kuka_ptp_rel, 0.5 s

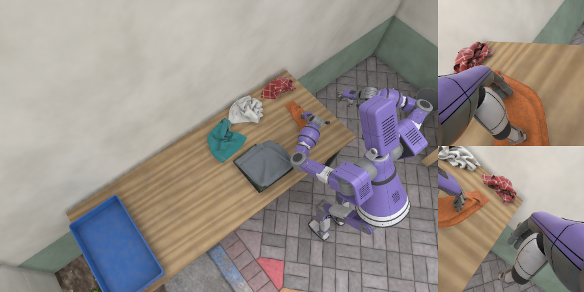R joints 46 72 -23 123 53 -67 37, 471 -305 152, 0 0 -100, 100 8 0, 49, tips 15 15 124, 21 79 126, 4 79 126, -13 79 122. L joints 81 11 -76 82 30 -63 44, 545 -95 26, 0 0 -100, -88 48 0, 68, tips 15 -5 125, 21 -88 126, 4 -89 125, -13 -89 122. Torso joints 425. Base. Camera -21 960 1983, 37 -23 -90, -60 -80 -5

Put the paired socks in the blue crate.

R: GRIP(49.4)
L: PTP_REL {A1 -0.73, A2 -0.31, A3 -0.22, A4 -1.18, A5 -0.64, A6 1.14, A7 -0.14}
L: GRIP(68.3)
